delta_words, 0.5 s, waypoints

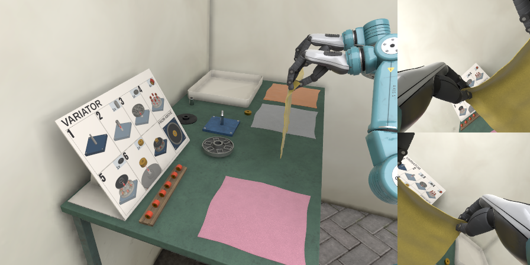R 326 268 903, -53 82 20, -76 -57 31, 0, tips 15 40 125, 23 51 126, 4 49 125. L 251 268 716, -52 83 21, 77 56 -30, 0, tips 16 -39 125, 22 -51 126, 4 -46 125. Base. Camera 565, 0 50 86, 100 0 0

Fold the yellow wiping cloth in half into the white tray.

R right 0t501517493i497487494m501496498 L right 0t501481493i498514494m500505497
